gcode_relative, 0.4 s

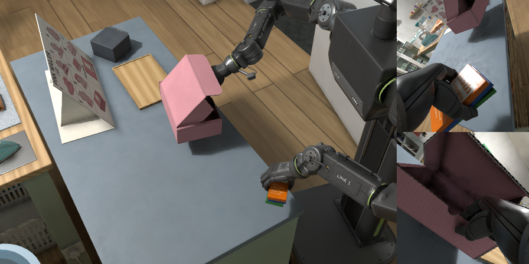R 488 -252 970, 38 3 -92, 92 3 38, 0, tips 13 34 104, 20 44 105, 6 44 105, -8 36 47, -18 35 42. L 392 163 951, 0 0 -100, -81 59 0, 46, tips 13 -7 105, 18 -66 105, 3 -66 105, -10 -66 102, -23 -63 92. Base. Camera 774 888 2089, -14 -65 -75, -96 26 -5

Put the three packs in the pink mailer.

T1 G91 G1 X3.5 Y62.3 Z-5.3 A0.5 B0.3 C-1.2 S0.0
T2 G91 G1 X0.0 Y0.0 Z0.0 A0.0 B0.0 C0.0 S31.5
